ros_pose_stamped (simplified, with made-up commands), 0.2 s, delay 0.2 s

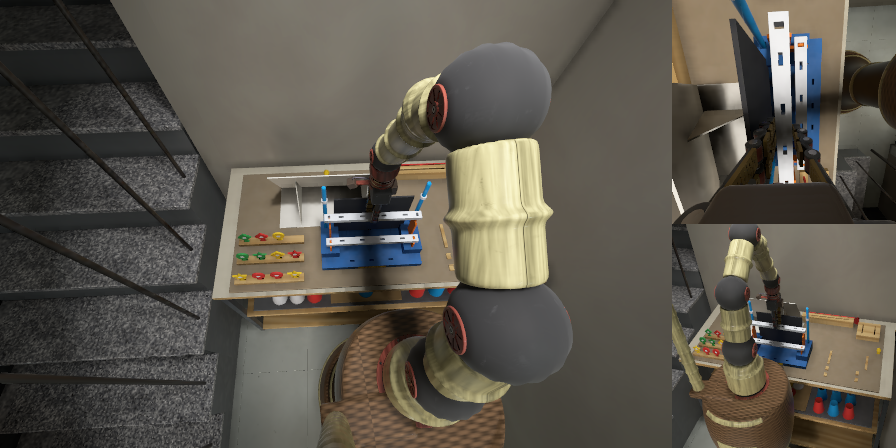R 511 -6 212, 0 1 -100, -100 9 0, 25. Base. Camera 43 183 1036, 48 -7 -88, -14 -99 0
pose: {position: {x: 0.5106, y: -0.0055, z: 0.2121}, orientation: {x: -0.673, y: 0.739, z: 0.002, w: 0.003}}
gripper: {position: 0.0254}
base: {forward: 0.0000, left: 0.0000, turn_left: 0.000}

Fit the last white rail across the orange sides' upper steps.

pose: {position: {x: 0.5102, y: -0.0074, z: 0.2116}, orientation: {x: -0.673, y: 0.739, z: 0.002, w: 0.002}}
gripper: {position: 0.0217}
